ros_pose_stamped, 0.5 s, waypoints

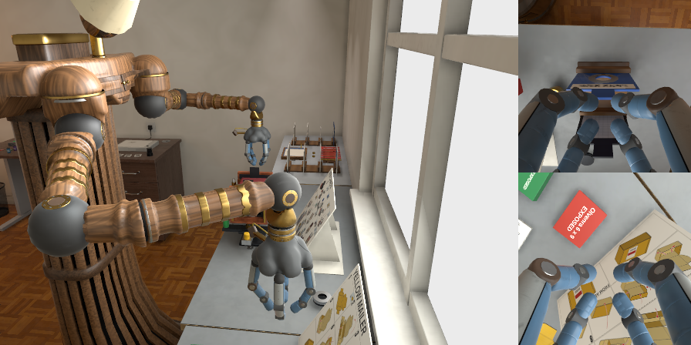R 658 -459 240, 0 0 -100, 100 -1 0, 36, tips 0 -28 179, 28 0 179, 0 28 179, -28 0 179. L 442 614 228, 0 0 -100, -72 69 0, 30, tips 0 25 179, 24 0 179, 0 -24 179, -24 0 178. Base. Camera 724 -1199 835, -14 93 -34, 99 14 -2
right_pose: {position: {x: 0.6577, y: -0.4594, z: 0.2399}, orientation: {x: 0.709, y: 0.705, z: 0.000, w: 0.002}}
right_gripper: {position: 0.0363}
right_thumb: {thumb_x: 0.0000, thumb_y: -0.0275, thumb_z: 0.1794}
right_index: {index_x: 0.0280, index_y: 0.0004, index_z: 0.1790}
right_middle: {middle_x: -0.0001, middle_y: 0.0283, middle_z: 0.1793}
right_ring: {ring_x: -0.0279, ring_y: 0.0001, ring_z: 0.1788}
left_pose: {position: {x: 0.4420, y: 0.6145, z: 0.2284}, orientation: {x: -0.392, y: 0.920, z: 0.001, w: 0.001}}
left_gripper: {position: 0.0297}
left_thumb: {thumb_x: 0.0000, thumb_y: 0.0249, thumb_z: 0.1791}
left_index: {index_x: 0.0243, index_y: 0.0001, index_z: 0.1788}
left_middle: {middle_x: -0.0001, middle_y: -0.0244, middle_z: 0.1785}
left_ring: {ring_x: -0.0243, ring_y: 0.0002, ring_z: 0.1784}
base: {forward: 0.0000, left: 0.0000, turn_left: 0.000}

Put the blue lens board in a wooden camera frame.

right_pose: {position: {x: 0.6574, y: -0.4594, z: 0.2402}, orientation: {x: 0.709, y: 0.705, z: 0.000, w: 0.002}}
right_thumb: {thumb_x: 0.0000, thumb_y: -0.0276, thumb_z: 0.1794}
right_index: {index_x: 0.0286, index_y: 0.0004, index_z: 0.1790}
right_middle: {middle_x: -0.0001, middle_y: 0.0282, middle_z: 0.1793}
right_ring: {ring_x: -0.0280, ring_y: 0.0002, ring_z: 0.1788}
left_pose: {position: {x: 0.4429, y: 0.6136, z: 0.1735}, orientation: {x: -0.392, y: 0.920, z: 0.001, w: 0.001}}
left_gripper: {position: 0.0295}
left_thumb: {thumb_x: 0.0000, thumb_y: 0.0246, thumb_z: 0.1785}
left_index: {index_x: 0.0248, index_y: 0.0000, index_z: 0.1787}
left_middle: {middle_x: -0.0001, middle_y: -0.0247, middle_z: 0.1787}
left_ring: {ring_x: -0.0247, ring_y: 0.0001, ring_z: 0.1785}
base: {forward: 0.0000, left: 0.0001, turn_left: 0.000}
